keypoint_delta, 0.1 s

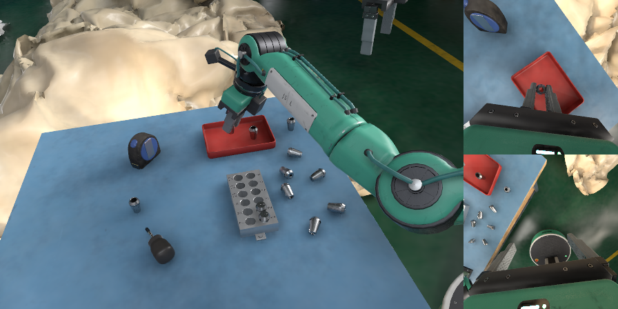R 279 326 769, 0 100 0, 58 0 82, 110. L -37 487 720, -35 91 23, 58 1 82, 20. Camera 545, -5 62 78, 100 7 0

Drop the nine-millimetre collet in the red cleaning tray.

R500500500500500500500500500 L501521501489500484511501517
